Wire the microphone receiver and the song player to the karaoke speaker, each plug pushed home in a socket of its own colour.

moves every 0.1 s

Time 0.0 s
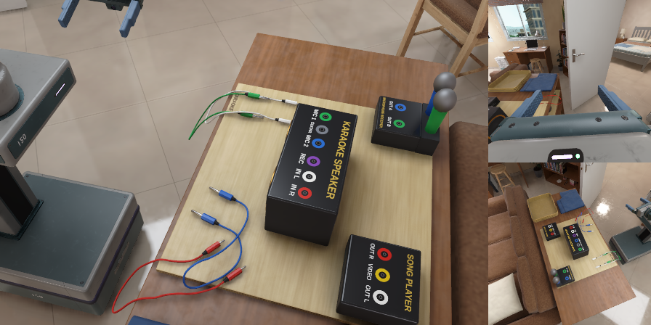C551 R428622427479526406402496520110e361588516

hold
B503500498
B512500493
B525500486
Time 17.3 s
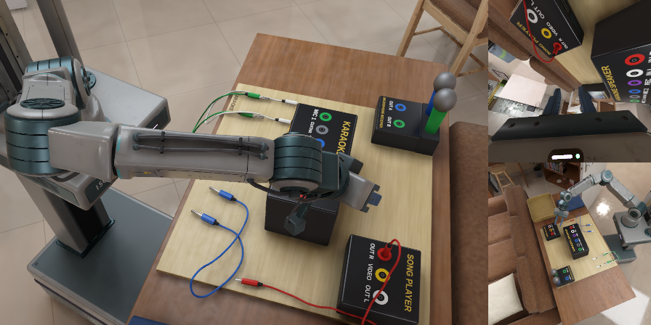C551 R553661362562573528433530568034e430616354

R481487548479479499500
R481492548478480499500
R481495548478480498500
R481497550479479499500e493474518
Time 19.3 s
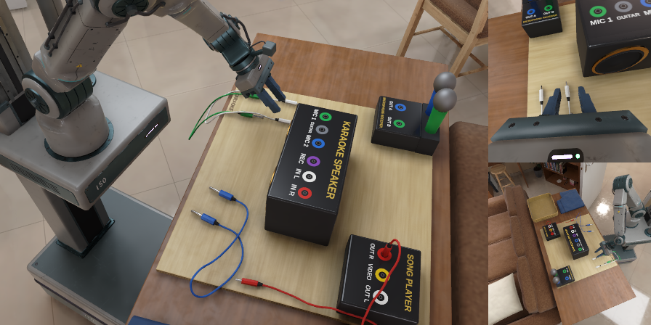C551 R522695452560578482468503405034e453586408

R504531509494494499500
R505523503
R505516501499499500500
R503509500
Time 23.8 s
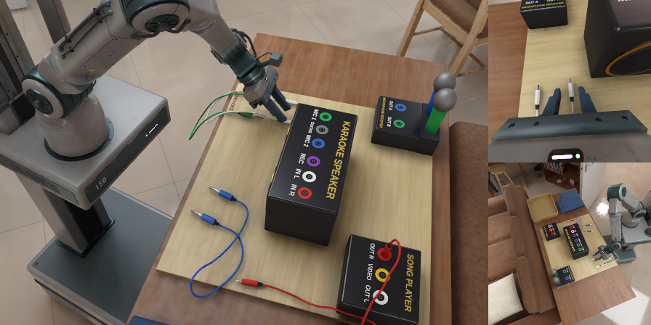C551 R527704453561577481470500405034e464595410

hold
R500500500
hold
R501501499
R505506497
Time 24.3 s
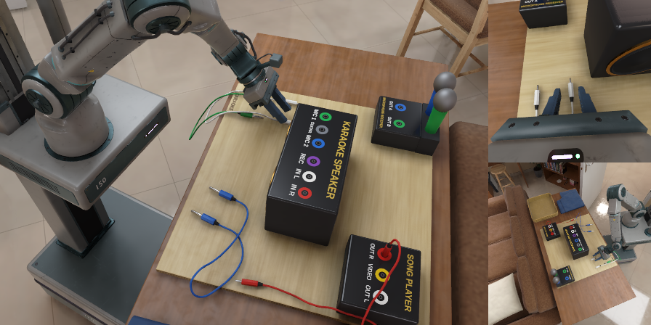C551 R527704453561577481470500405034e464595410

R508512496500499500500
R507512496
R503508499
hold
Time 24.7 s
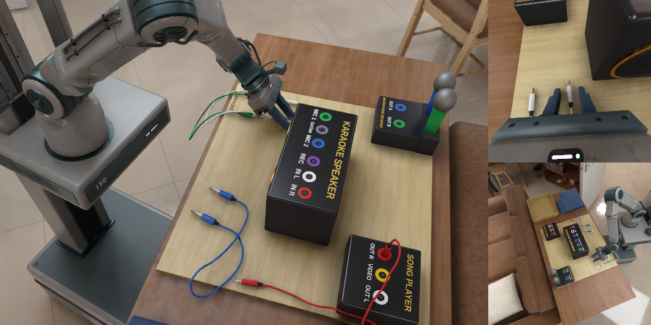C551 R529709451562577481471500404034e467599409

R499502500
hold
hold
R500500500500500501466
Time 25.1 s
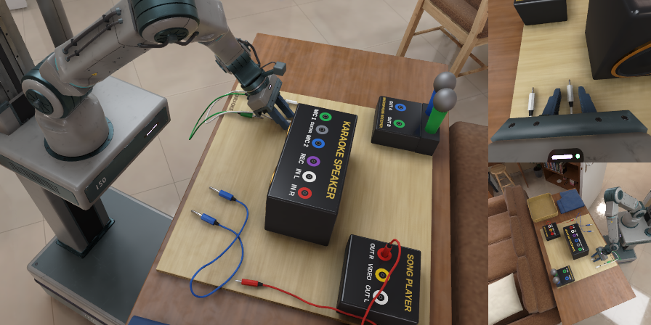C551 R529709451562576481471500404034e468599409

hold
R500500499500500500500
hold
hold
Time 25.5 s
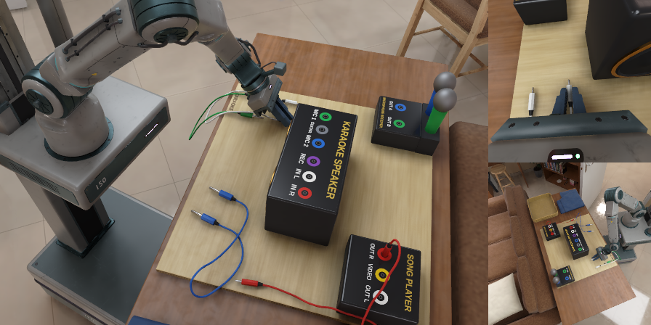C551 R529709451561577482471500404011e467599409

hold
hold
R500487499501501500500
R500473498502502500500
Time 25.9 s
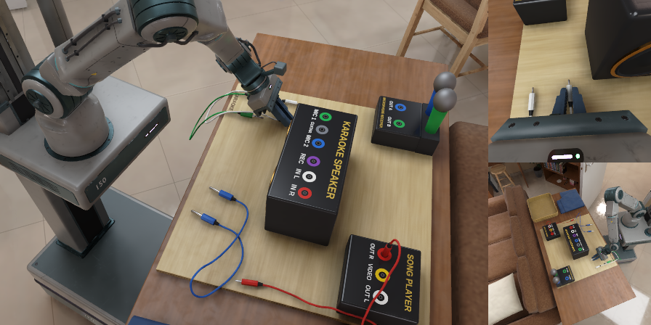C551 R529707451561577482471500404011e466598409

R499459496507507498500e469473494
R500451494513513496500e462471491
R500450491518519496500
R500453490521522495500
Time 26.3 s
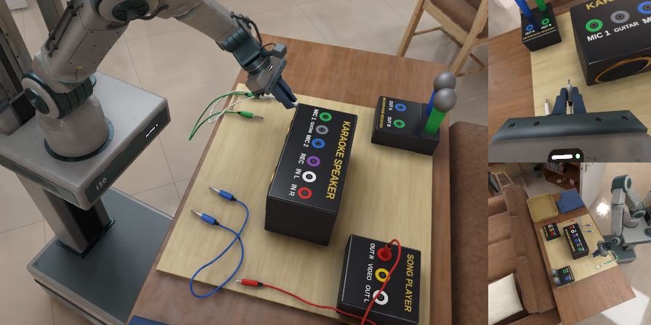C551 R529688448562577484455518413011e451586406

R501457490522523494500
R501458489522523494500e462480497
R501458488523523495500e463482498
R501458487523523495500e463483501
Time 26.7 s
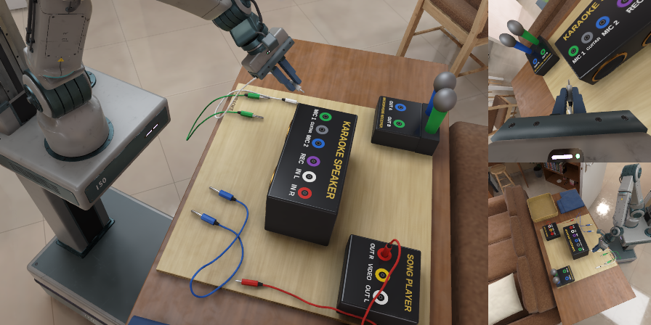C551 R530670444563577488432547443011e435577405

R501459485522523494500e463485505
R501460484522523494500e465488506
R501461482522523495500e468490504
R502461479522523495500e471493501
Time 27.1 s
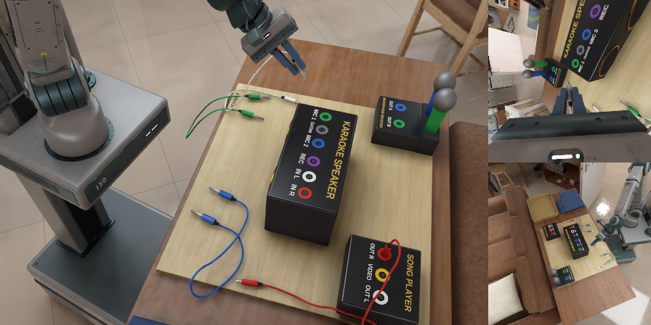C551 R530653437566575491425565487011e420571408

R502464476522523494500e474495497
R502466473522523494500e477498493
R502471468523523494500
R502477464523523494500
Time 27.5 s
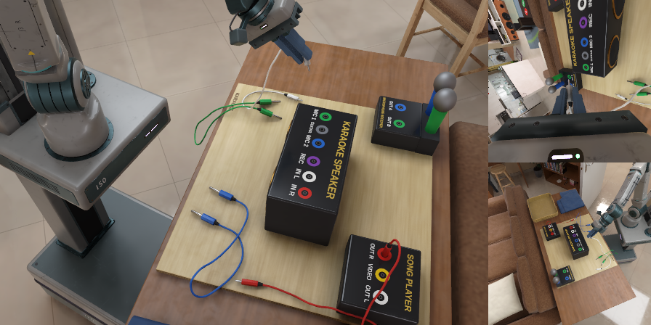C551 R531638426569572492434567534011e410570405

R502485460522523495500
R502494458522523495500
R502505457522523494500
R502513458522523494500
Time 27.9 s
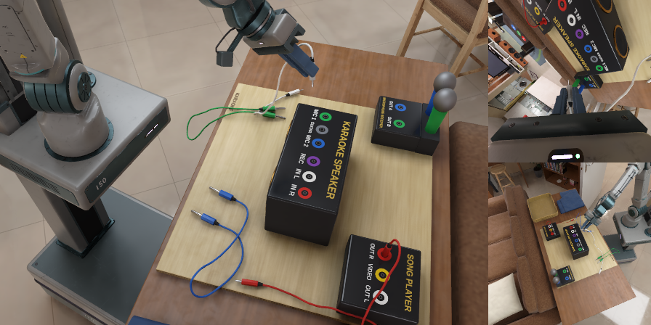C551 R531635408572569491458554573011e405571402

R501520462522524494500
R502525465522524495500
R501530469522523495500
R501533472521522494500
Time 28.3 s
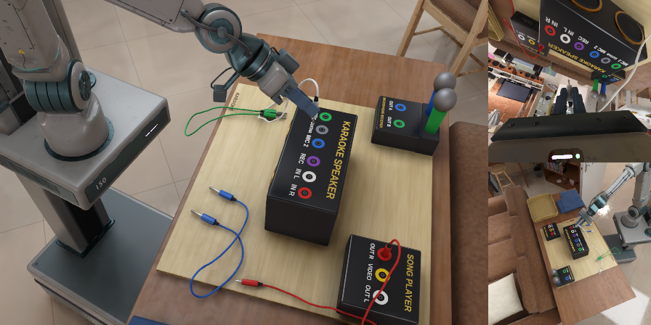C551 R532645393574566488491528596010e409570405

R500530478517518495500
R500527485513514497500
R499526487511511498500
R500527490508509498500
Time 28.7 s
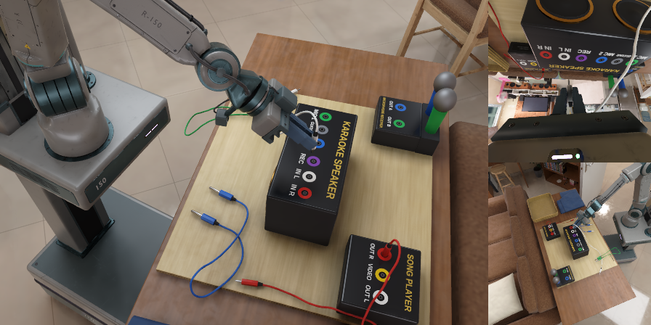C551 R532658386575565486513506599010e417570410

R499526492506507498500
R499522495503505499500
R499518495
R500510497
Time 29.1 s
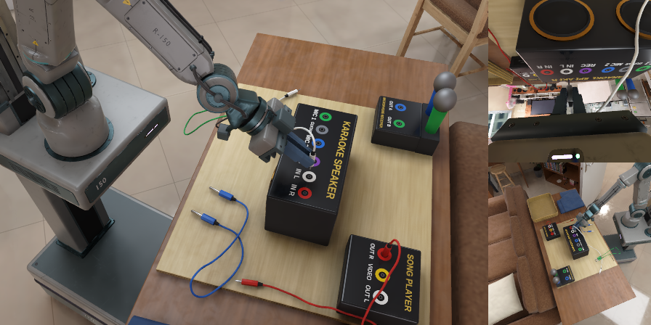C551 R532667384575564484520500598010e425571414

hold
R499500500501500500500
hold
hold
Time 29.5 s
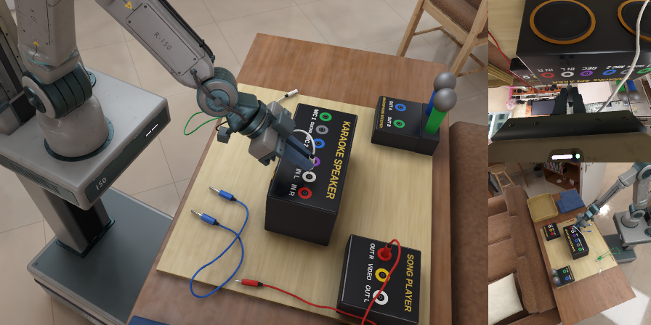C551 R532668383575564484521500598010e426571413

R501504499
R501507498
R501508498
R500507500
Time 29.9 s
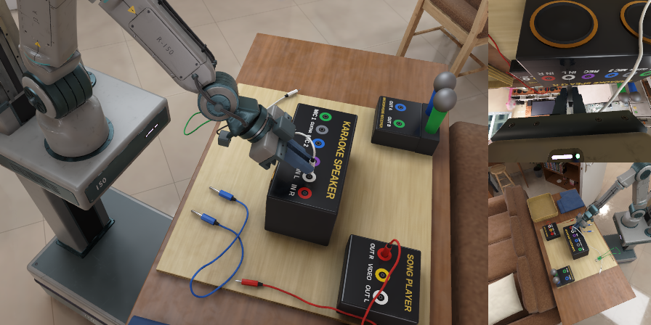C551 R532671383575564485520500598010e428572413

R500507500
R500506500
R500504500
hold
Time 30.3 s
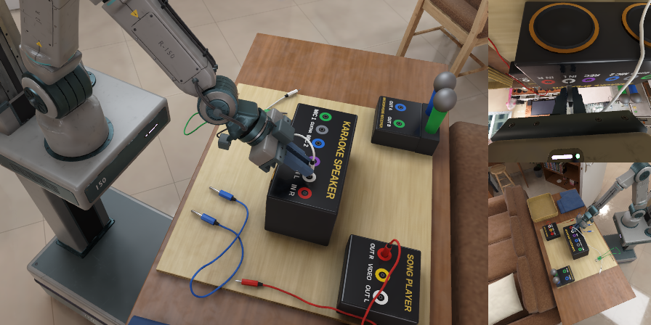C551 R532672383575564484521500598010e429572413

R500503500
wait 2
R500507500
R500510500
R500513500
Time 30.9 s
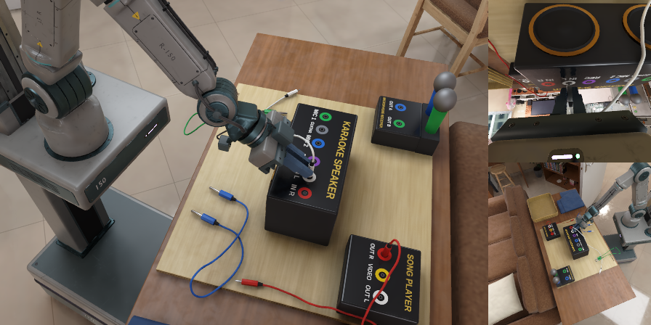C551 R532674383576564484520500598010e430573413

R500514500
R500515500
R500512500
hold
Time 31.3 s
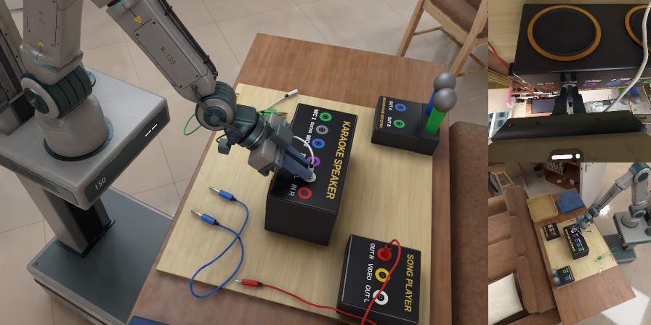C551 R532675383577562484521500598010e432573413

hold
hold
R500508500
R500504500
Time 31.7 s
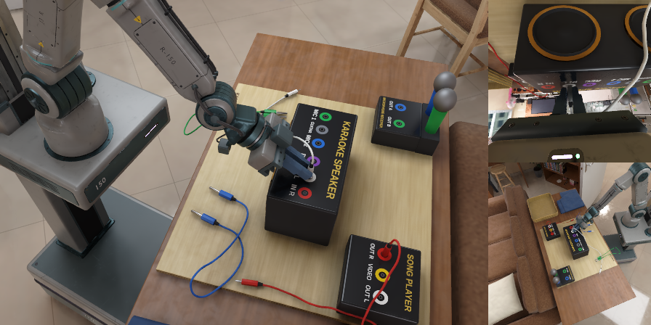C551 R532675383576563484520500598010e432573413

R500501500
R500499500
hold
hold
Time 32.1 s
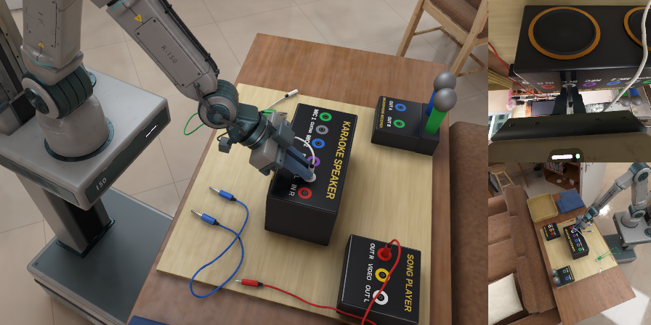C551 R532675383575564484521500598010e431573413

R500499500500500500524
R500500500
hold
hold
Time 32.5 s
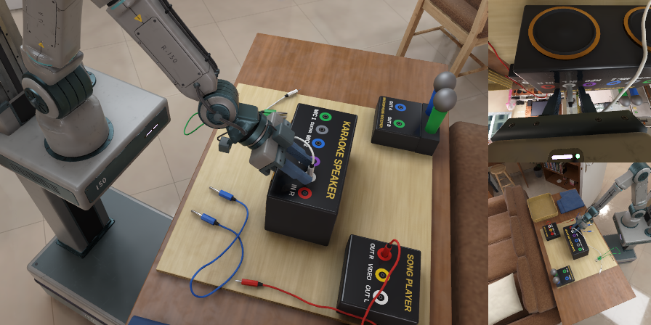C551 R532675383575564484521500598034e431573413

hold
hold
R493489501500500500510
R487478503
R484471505497497501500
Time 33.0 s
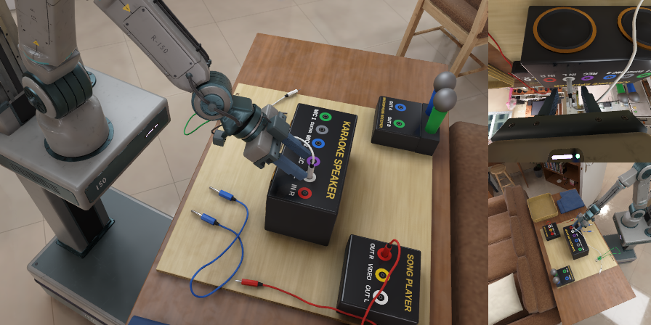C551 R529669384575564484520500598044e426571414

R486472506495494501500e471490511
R488472506493493501500e472491513
R488472513489490501500e473492516
R488473522483483502500
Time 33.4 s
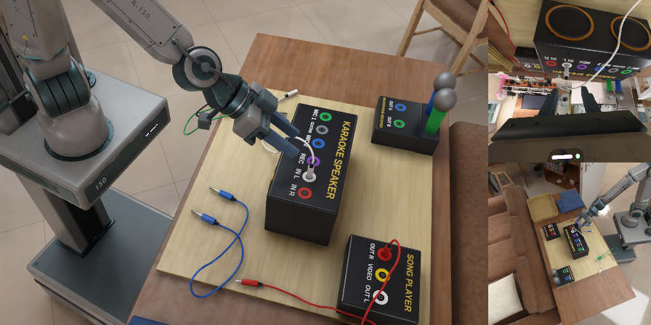C551 R523657388576563486507514599044e414567420

R490479531478478504500
R492488536476476504500
R493495537476475504500
R493499537476475504500
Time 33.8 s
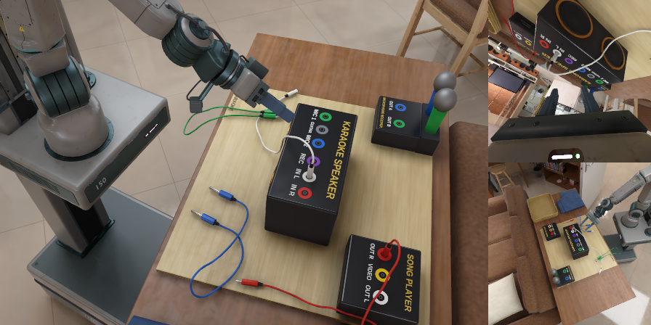C551 R520652403576564491472546584044e406566431

R493500537476475504500
R493502537476476503500
R494504537476476503500
R493506537476476504500
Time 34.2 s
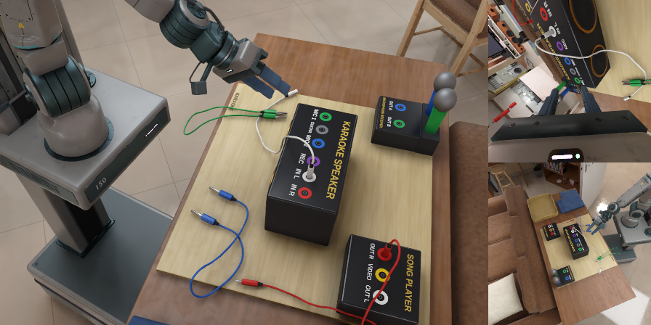C551 R517653419576565495445568548044e402565438

R493508536476475504500e495501512
R493511535476475504500
R494514534476476504500
R494517533476476503500
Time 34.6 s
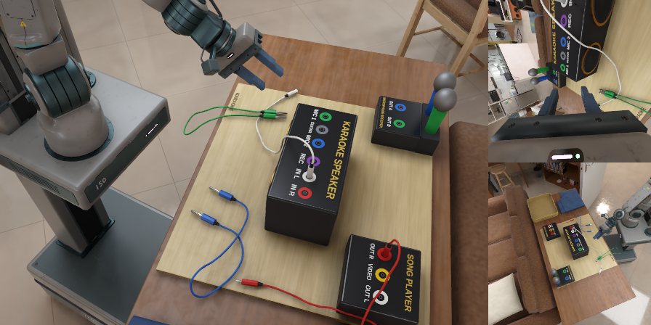C551 R515658434573568498432573499044e401566441

R494519530477476503500e508499484
R494521527479477503500e513500482
R495523524479478503500
R496525523478478503500
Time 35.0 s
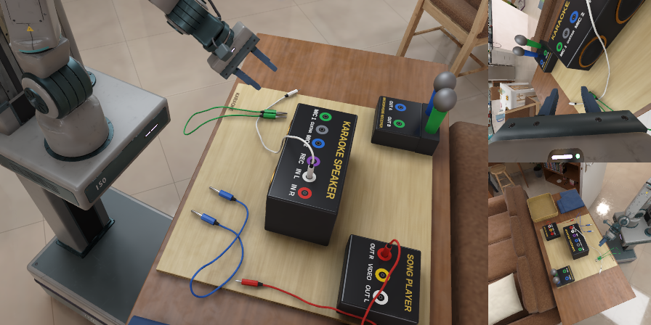C551 R512667445570571499436562454044e406566435

R496528522477477504500
R496531521476476504500
R497532519476476503500
R499533517476476503500
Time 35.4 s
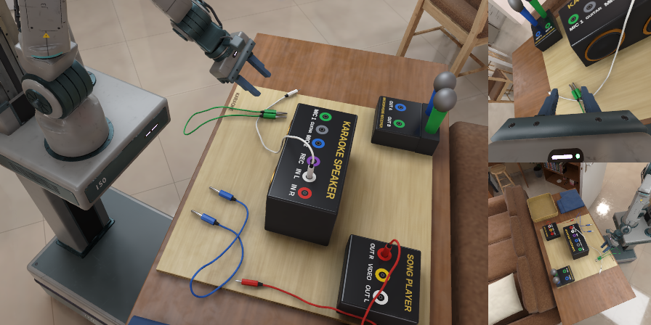C551 R511680454567574498457536417044e420568429

R500534515477476504500
R502536514478477504500
R504536512480480503500
R506534508485485502500
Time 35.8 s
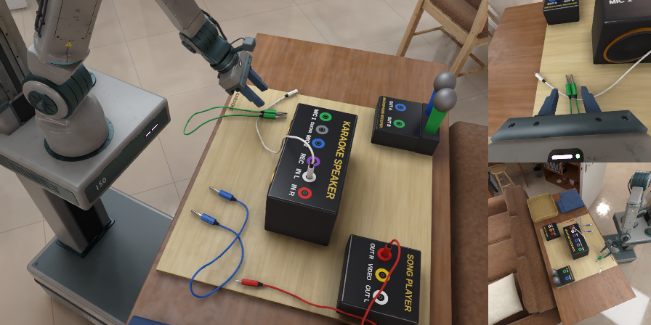C551 R512696459564577495485506401044e441575426

R506529505491490501500
R506522502496495500500
R505515501
R503507500
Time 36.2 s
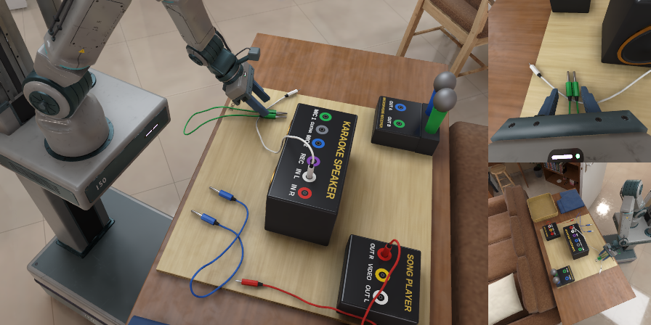C551 R515704460564577494491500400044e453583425

hold
hold
R500500500
R504500501
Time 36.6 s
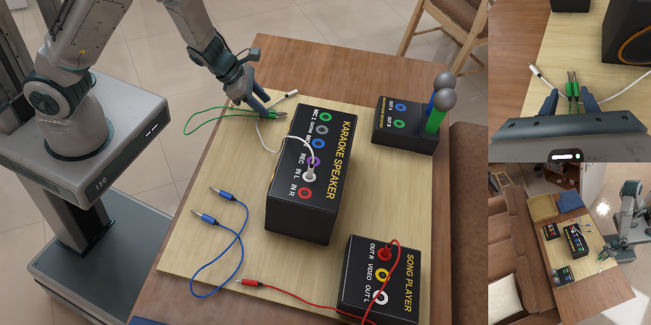C551 R515704460564577495491500400044e454583425

R516499505
R527498509499500501500
R530500510
R524502508500500500500
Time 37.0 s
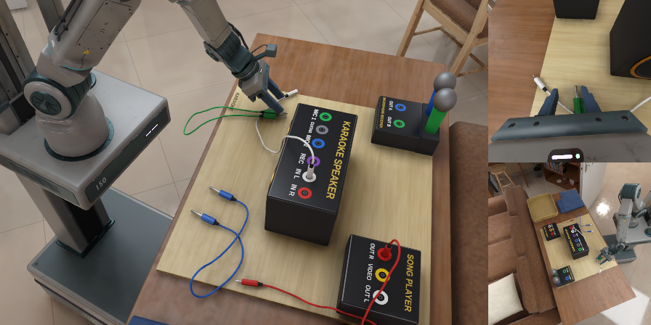C551 R525704464563577494491499400044e457586427

R513505504
R505506501
R500507500
R500507500
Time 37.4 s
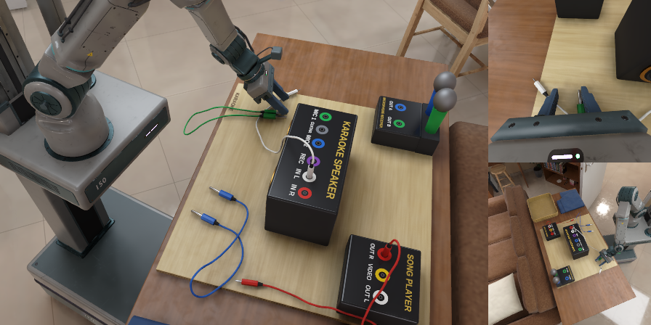C551 R527707464564577494491500400044e461589427

R500506500
R500505498
R499502493
R498500488
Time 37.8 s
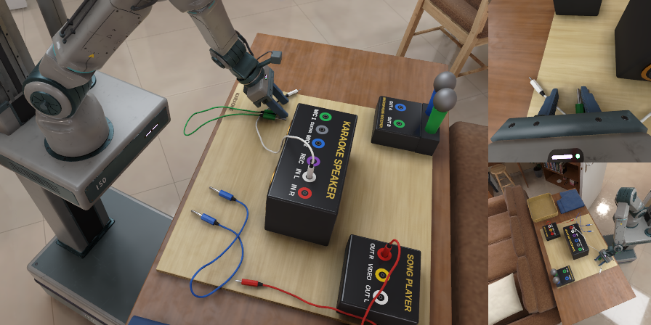C551 R527709462564577494491500400044e462590426

R498499484
R499500485
hold
R500500498
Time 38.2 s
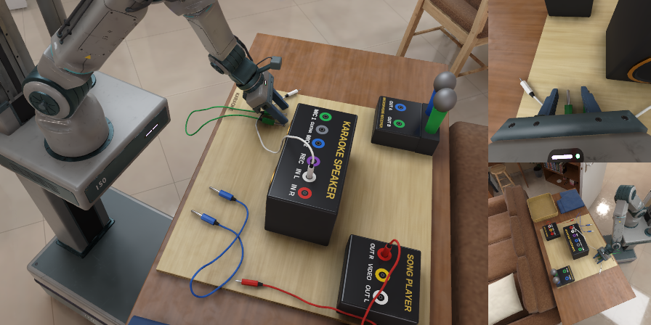C551 R527709458564577494491500400044e461589423

hold
hold
hold
hold
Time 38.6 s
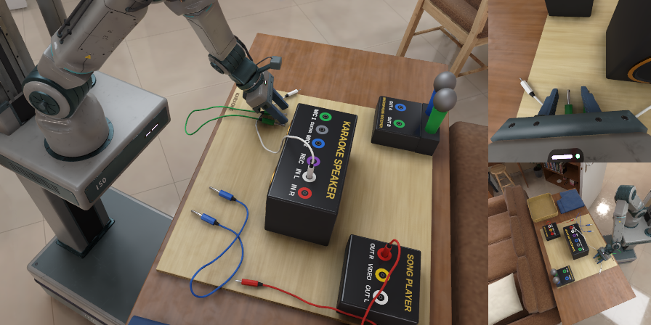C551 R527709458564577494491500400044e461589423

R495500502500502500477
R490500503500503500500
R484500504
R481501503500501499500
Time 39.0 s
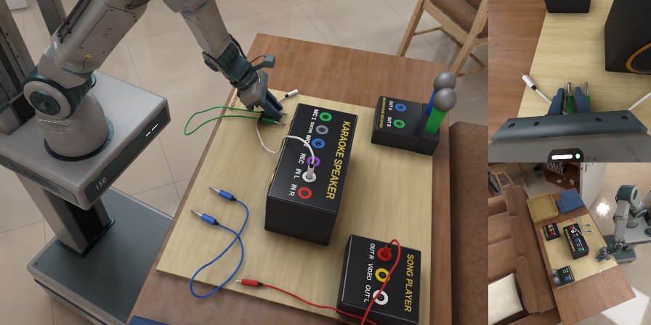C551 R522709459564577492489500401021e460588425

R483501502
R487501501
R493501501
R497500500
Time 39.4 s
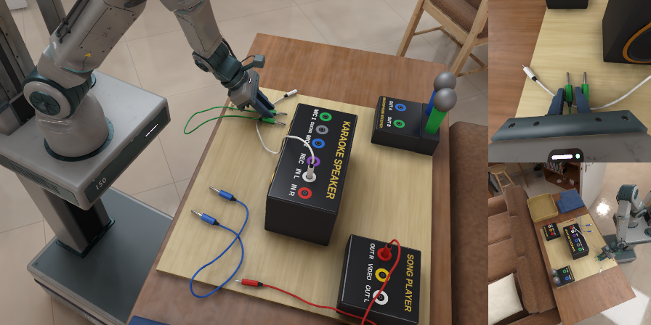C551 R517709460564576492488500401021e460588425

hold
hold
hold
hold
R500500500500500500479
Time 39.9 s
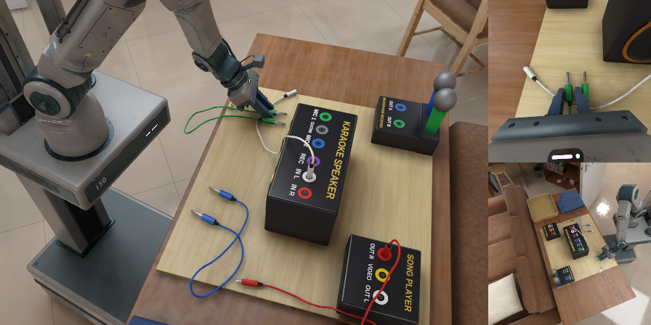C551 R517709460564576492488500401021e460588425

hold
hold
hold
hold
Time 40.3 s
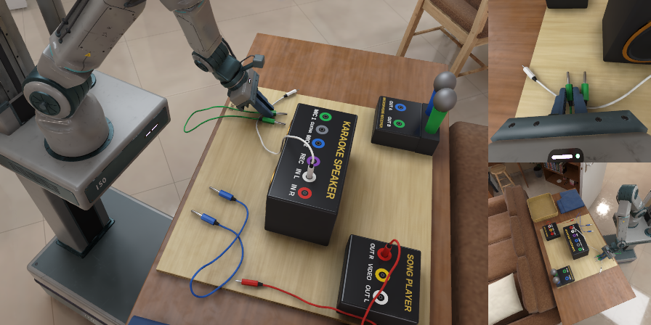C551 R517709460564576492488500401013e460588425

hold
hold
hold
R502488500501501500500
R504475499503503500500
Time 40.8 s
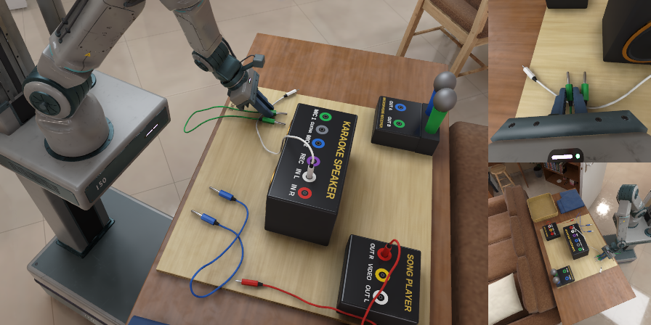C551 R518708460564576492488500401013e458586425

R508464498509510498500
R512460497516516496500
R517463497521521495500
R518468496523523495500
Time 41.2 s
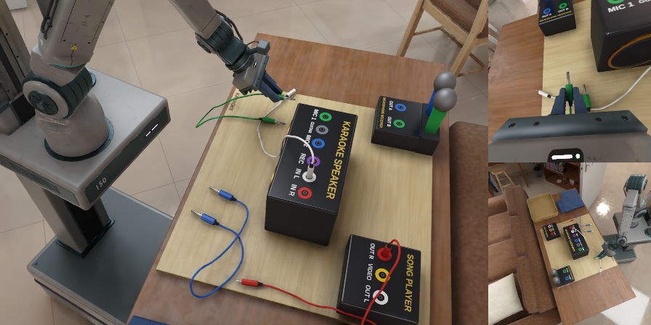C551 R522692459566575494468521408013e446578424

R521473496524524494500
R522476495523524494500
R524478494523524494500
R525479494523524494500
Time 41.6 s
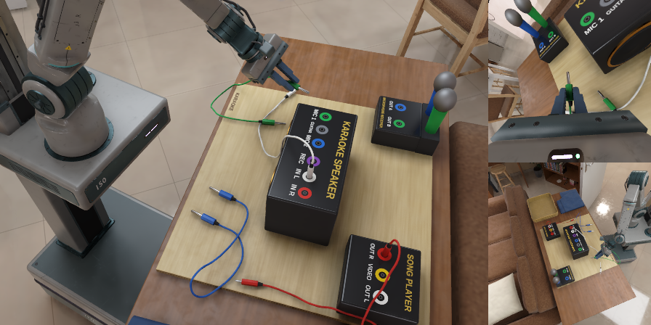C551 R532681456570571495443552437013e442577421

R526481494524524494500
R527483493524524494500
R529485492523524494500e511508488
R530486492523524494500
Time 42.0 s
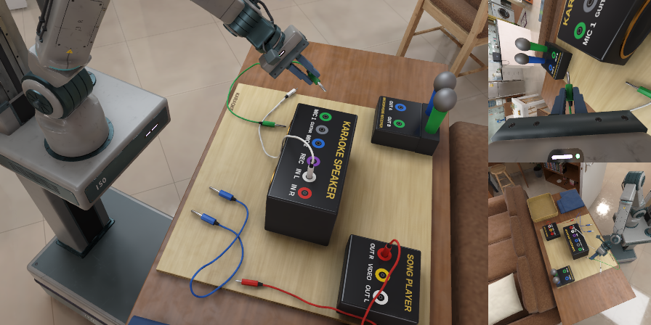C551 R543674454574567492433572482013e445579418

R530489492524523494500
R530490492524523494500
R530491492523524494500
R531493492523524494500
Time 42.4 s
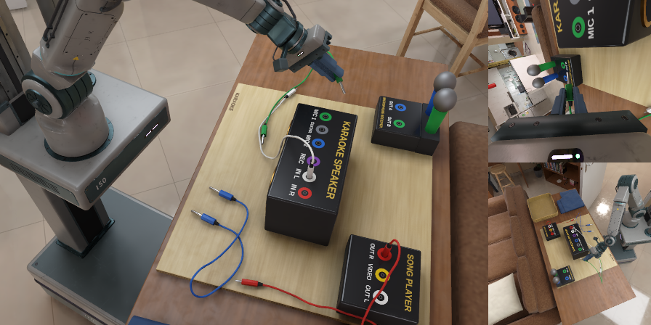C551 R556670450576564489442575530013e452584414

R531495492523524494500
R531496491524524494500
R531497492524524494500
R531499492523524494500
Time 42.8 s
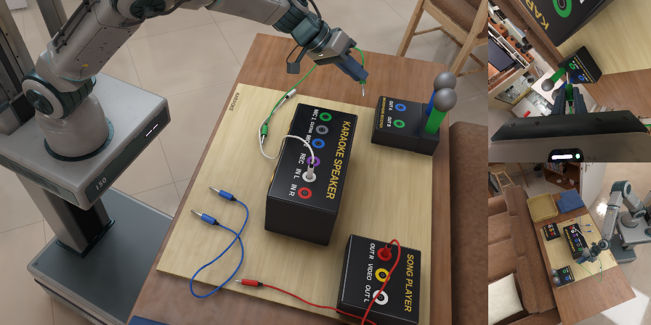C551 R570668446577562483466561571013e460591412

R530501492523524494500
R530502492523523494500e522523497
R530504491524523494500
R530507491524524494500
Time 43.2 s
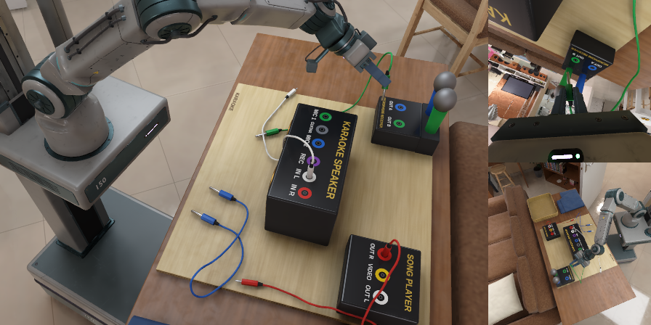C551 R582669443575563477500534594013e470600411

R529512493522523494500
R527518494520520495500
R520522495515515496500
R513523496510510497500
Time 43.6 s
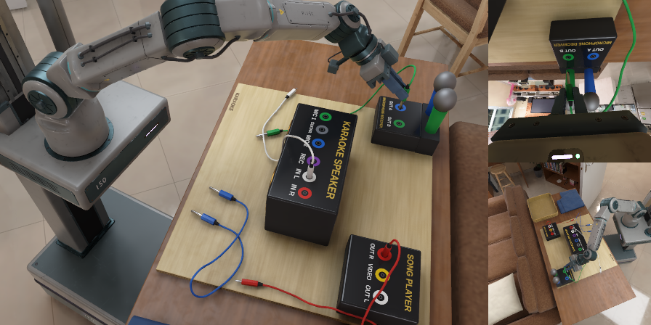C551 R594676440572565474530505595014e478612414

R506520499505505498500
R503516499502502499500
R500509499501501500500
hold
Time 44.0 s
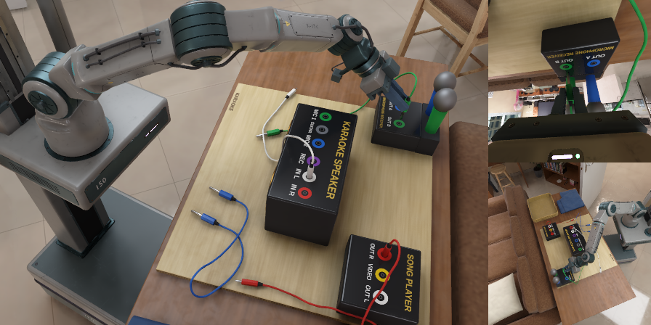C551 R595683439571565473535500594014e481616414

hold
hold
R500504498
R499507496
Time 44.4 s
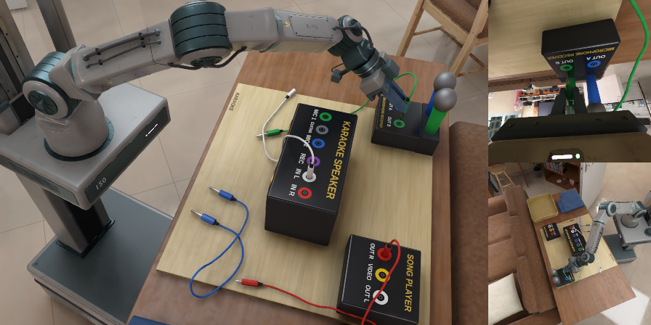C551 R595684439571565473535500594014e481616414

R499509497e502505496
R500507499
R500507500
R500505499
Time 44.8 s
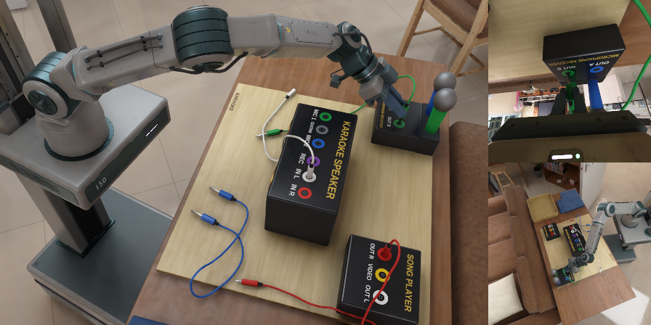C551 R595687438571565473535500594014e482618413

R500503500
R500501500
hold
hold
R500505500
